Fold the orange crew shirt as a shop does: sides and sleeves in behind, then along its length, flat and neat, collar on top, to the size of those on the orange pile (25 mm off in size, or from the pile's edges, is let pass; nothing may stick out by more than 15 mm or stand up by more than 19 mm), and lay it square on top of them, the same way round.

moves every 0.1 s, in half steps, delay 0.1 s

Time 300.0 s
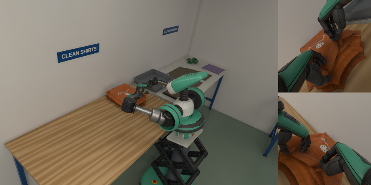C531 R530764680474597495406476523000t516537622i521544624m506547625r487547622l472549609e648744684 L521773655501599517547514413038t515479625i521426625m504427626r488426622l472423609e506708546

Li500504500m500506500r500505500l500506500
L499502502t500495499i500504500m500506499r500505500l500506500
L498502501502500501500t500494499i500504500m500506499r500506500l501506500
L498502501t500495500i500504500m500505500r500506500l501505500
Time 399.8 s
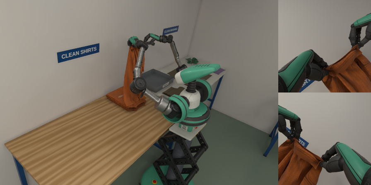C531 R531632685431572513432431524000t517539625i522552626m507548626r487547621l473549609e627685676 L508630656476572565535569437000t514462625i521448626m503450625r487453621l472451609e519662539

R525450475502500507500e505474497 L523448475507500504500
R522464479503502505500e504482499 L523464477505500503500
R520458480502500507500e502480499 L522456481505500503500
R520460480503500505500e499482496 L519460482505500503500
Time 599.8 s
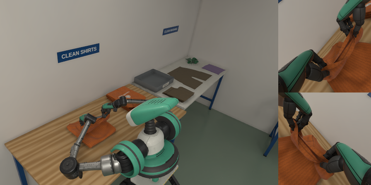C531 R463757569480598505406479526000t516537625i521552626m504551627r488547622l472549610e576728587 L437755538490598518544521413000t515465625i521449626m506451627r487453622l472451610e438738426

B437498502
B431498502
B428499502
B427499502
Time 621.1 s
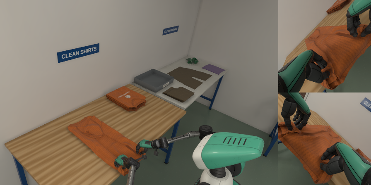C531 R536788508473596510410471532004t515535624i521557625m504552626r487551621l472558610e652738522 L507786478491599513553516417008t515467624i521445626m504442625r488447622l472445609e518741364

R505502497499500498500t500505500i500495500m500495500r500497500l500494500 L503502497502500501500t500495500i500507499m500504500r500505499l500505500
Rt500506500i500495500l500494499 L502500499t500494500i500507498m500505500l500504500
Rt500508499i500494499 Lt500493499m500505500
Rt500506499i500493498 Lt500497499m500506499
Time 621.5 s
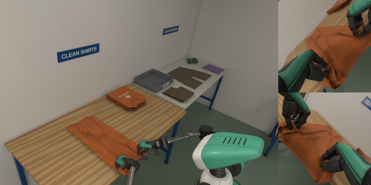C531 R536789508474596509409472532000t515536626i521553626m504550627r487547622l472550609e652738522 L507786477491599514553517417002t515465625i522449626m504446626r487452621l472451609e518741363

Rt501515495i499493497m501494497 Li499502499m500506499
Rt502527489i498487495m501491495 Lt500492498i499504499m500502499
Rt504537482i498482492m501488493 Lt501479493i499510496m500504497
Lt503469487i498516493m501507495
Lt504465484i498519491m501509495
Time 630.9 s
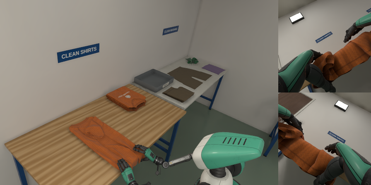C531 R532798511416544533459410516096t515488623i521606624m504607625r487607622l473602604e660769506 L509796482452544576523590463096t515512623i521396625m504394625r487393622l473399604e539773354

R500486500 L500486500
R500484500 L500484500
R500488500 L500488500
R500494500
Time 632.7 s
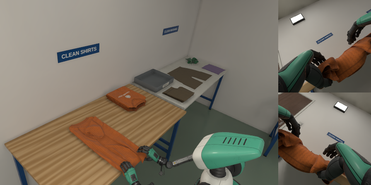C531 R538793506416544533459410516054t515513624i521581626m504582625r487582622l472583609e666767507 L514791478452544576524590463055t515489624i521418626m504418625r487417622l473417609e539771349

R510492492t500507500i500496500m500498500r500496500l500496500 L510490492t500499500i500501500m500501500r500502500l499500500
R510490494t500498500i500501500m500499500r500502500l500501500 L508490492r500498500l500497500
R510490494i500501500 L508488492
R508488494r500502500 L506488493t500502500
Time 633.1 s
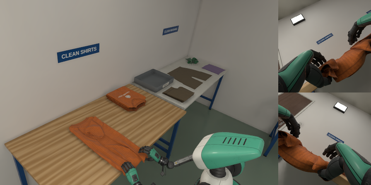C531 R540791505416544533459410516049t515516624i521579626m504581625r487580622l472581609e668766508 L515789476452544576524590463051t515486624i521420626m504420625r487420622l472418609e539771347

R506488493 L505488495
R505488497 L503490495
R504488499 L503490497
R502490499499500498500 L502488499498500499500
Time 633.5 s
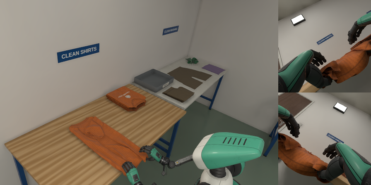C531 R541789504416544533459410516052t515513624i521580626m504581625r487581622l472582609e669765508 L516787475452544576524590463052t515487624i521420626m504420625r487419622l473417609e539770345

R500490500497500495500 L502488501495500497500
R498488499497500495500 L500490500495500497500
R498490501499500496500 L498492501495500497500
R495494503499500496500 L495494505
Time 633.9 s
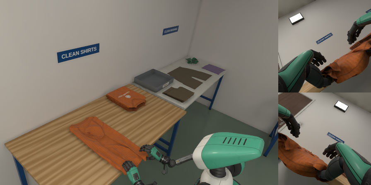C531 R541787504418547532457412517052t515513624i521580626m504581625r487581622l472582609e670764509 L517785475452547574525588460052t515487624i521420626m504420625r487419622l473417609e538769345

R493494504499500496500 L494494507497500497500
R492496506497500495500 L494494509497500497500
R495496505 L495496505
hold
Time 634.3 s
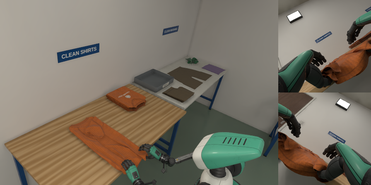C531 R540786505419550532454413518052t515513624i521580626m504581625r487581622l472582609e669763510 L515784476453550573527587458052t515487624i521420626m504420625r487419622l473417609e537768345

hold
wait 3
R503498497t500496500i500504500m500504500r500504500l500505500 Lt500495500i500504500m500505500r500505500l500505500
R506496493t500490500i500510500m500510500r500510500l500509499 L501502498498500499500i500505500l500506500
R508494492t500485500i500515500m500514500r500515500l500512497 L501504496t500495500i500505500m500505500r500505500l500506500
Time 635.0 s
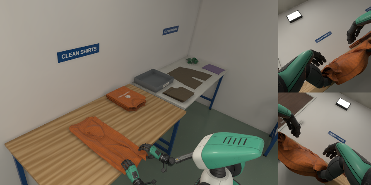C531 R540786505419550532454413518054t515512624i521581626m504582625r487582622l472584609e669763510 L515784476453550573527587458050t515486624i521420626m504421625r487420622l473418609e537768346

R508494494t500486500i500513500m500514500r500513500l500510496 L503504497498500499500t500496500i500505500m500505500r500506500l500506500
R508494494i500508500r500508500l500507497 L502504499t500496500i500506500m500505500r500506500l500506500
R506494491l500503499 L502504499499500498500t500496500i500506500m500505500r500506500l500505500
R506494491l500502499 L501504498t500496500i500506500m500505500r500506500l500505500
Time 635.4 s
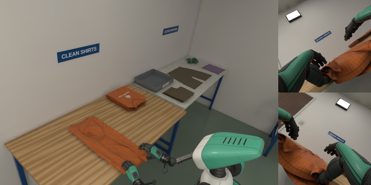C531 R542785504419550532454413518087t515496624i521598626m504598625r487598622l472597606e671762510 L515785476453551572527586457037t515480624i521427626m504428625r487428622l473427609e537768345

R508496492 L501502498498500499500t500496500i500506500m500505500r500506500l500505500
R511500490 L501502498498500499500t500496500i500506500m500505500r500506500l500505500
R511502490l500502499 L503502497t499495500i500506500m500505500r500506500l500505500
R511504490501500502500 L503504497498500499500t499495500i500506500m500505500r500506500l500505500
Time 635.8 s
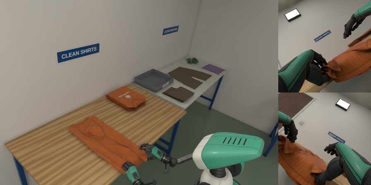C531 R543784502419550532454413518089t515495624i521598626m504599625r487598622l473596606e672762510 L516786475454552572528585456026t516476624i521435626m504434625r487436622l472433609e537768345

R511506490 L503504497498500499500t500495500i500506500m500505500r500506500l500505500
R508510492 L501504498t500495500i500506500m500505500r500506500l500505500
R507512496 L501504498499500498500t500495500i500507500m500505500r500506500l500505500
R505512497501500502500 L501504498t500494500i500507500m500505500r500506500l500505500
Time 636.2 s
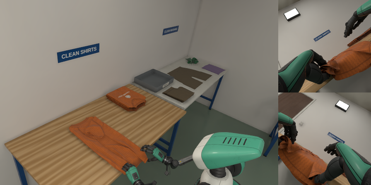C531 R545785500419549532455413518089t515495624i521598626m504599625r487598622l473597606e673763509 L516787475454553571529585455013t515470625i521442626m504440626r487443622l472440609e537768344

R504514499 L503502497498500499500t500494500i500508499m500506500r500506499l500505500
R502514499 L503502497498500499500t500494500i500508498m500506500r500506499l500505500
R502516499 L501504496t500492499m500506499l500505500
R502516499e496500501 L501502498498500499500t500496499m500507499l500505500
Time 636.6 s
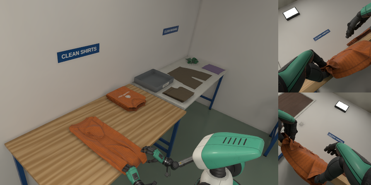C531 R546788500418548532456412517089t515495624i521598626m504599625r487598622l473597606e674764508 L516788474455554571529584454004t515467625i521448626m504446626r487451622l472446609e537768344

R502518499 L500502500498500499500t500488497i500507498m500504498
R502516501501500502500 L500500500t502476491i499513494m501506496
R501516498 Lt503465485i498519492m501509495
R500510500 Lt503464484i497520491m501510495
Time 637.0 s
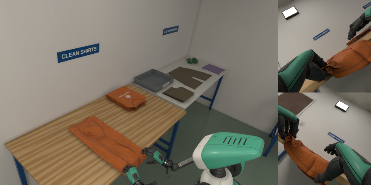C531 R547792500418547532456412517089t515495624i521598626m504599625r487598622l473597606e673764508 L516788474455555570530583453002t516465625i522449626m503448626r487452621l472451609e537768344

Lt503465484
hold
hold
hold
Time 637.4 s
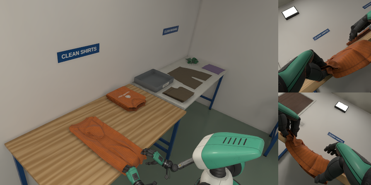C531 R547793500418547532456412517089t515495624i521598626m504599625r487598622l473597606e673765508 L516788474455555570530583453001t515465625i520449626m503449626r487452621l472451609e537768344

hold
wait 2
R502508501502500507500t500498500i500503500m500502500r500503500l499504498
R504516499505500514500
R505522497506500516500t500498500
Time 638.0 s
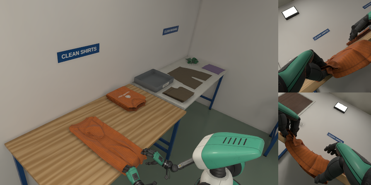C531 R547794500416544533459410516092t515494624i521601626m504600625r487600622l473598606e673765507 L516788474455555570530583453001t515465625i520449626m503449626r487452621l472451609e537768344

R505520497506500516500
R504518499506500516500
R502516501507500514500
R499512504505500512500
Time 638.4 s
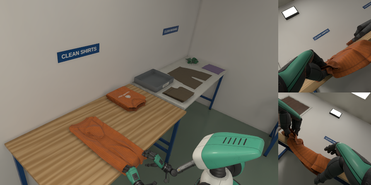C531 R548797499412533534470406512094t515492624i521601626m504601625r487601622l472599605e671769505 L516788474455555570530583453001t515465625i520449626m503449626r487452621l472451609e537768344

R495510505505500512500
R491506510505502512500
R486504515504500509500
R481502518502500507500
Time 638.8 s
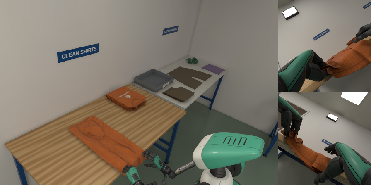C531 R546799501410524536478403509094t515492624i521601626m504601625r487601622l472599605e667771503 L516788474455555570530583453001t515465625i520449626m503449626r487452621l472451609e537768344

R478502519503500505500
R478502519
R478498521
R476496521
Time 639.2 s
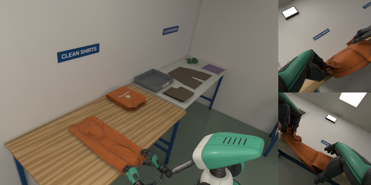C531 R542799504409521535480402507094t515492624i521601626m504601625r487601622l472599605e663772502 L516788474455555570530583453001t515465625i520449626m503449626r487452621l472451609e537768344

R478498519
R482498514
R487496509499500502500
R492492506
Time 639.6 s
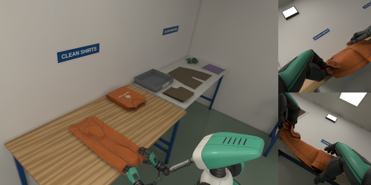C531 R538799508409521536480402507094t515492624i521601626m504601625r487601622l472599605e659773503 L516788474455555570530583453001t515465625i520449626m503449626r487452621l472451609e537768344

R497488503
R499482502
R499480502
R499486502
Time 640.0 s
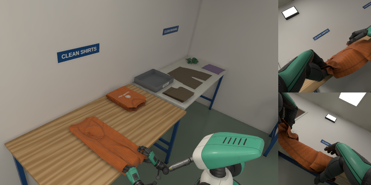C531 R537796509409520535481402508094t515492624i521601626m504601625r487601622l472599605e659772503 L516788474455555570530583453001t515465625i520449626m503449626r487452621l472451609e537768344

hold
R501498498
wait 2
R501498498t500502500i500501500m500498500r500499500l500497501
R503496497t500507500i500495500m500492500r500493500l500493503
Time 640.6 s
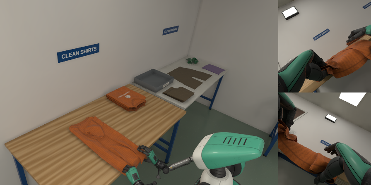C531 R537795509409520536481402507094t515493624i521601626m504601625r487601622l472599605e659772504 L516788474455555570530583453001t515465625i520449626m503449626r487452621l472451609e537768344

R505494497t500511500i500491500m500488500r500489500l500489503
R507494496t500511500m500488500r500489500l500491502
R508494494t500511500i500496498m500488500r500489500l500495500
R508494494t500510500i500494499m500495500r500490500l500496500
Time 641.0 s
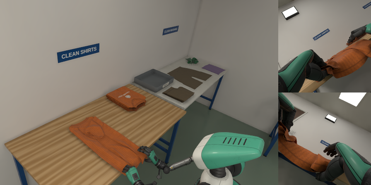C531 R538794508409520535481402508070t515505625i521592626m504587625r487589622l473586609e660771504 L516788474455555570530583453001t515465625i520449626m503449626r487452621l472451609e537768344

R510494494t500503500i500490500m500495500r500496500
R510494492t500503500i500490500r500497500
R511494490t500502500i500496500
R511494490r500495500l500497500
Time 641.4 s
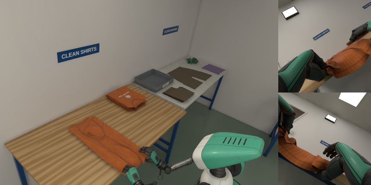C531 R540793507409520536481402508055t515511625i521581626m504581625r487582622l473583609e662771504 L516788474455555570530583453001t515465625i520449626m503449626r487452621l472451609e537768344

R511492490t501511499i500496500m500496500r500494500l500495500
R510492492501500498500t500501500i500498500m500499500r500499499l500499500
R508492494499500498500i500499500r500503499l500503500
R506490493499500496500m500502500
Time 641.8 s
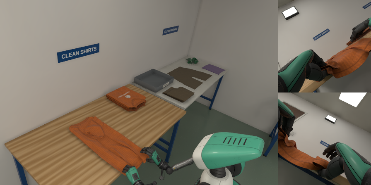C531 R542791505409521536480402508048t515516624i521579626m504579625r487578622l473580609e665770504 L516788474455555570530583453001t515465625i520449626m503449626r487452621l472451609e537768344

R505488495499500496500r500502500
R503486497497500495500
R500484500496500493500
R498480499495500488500
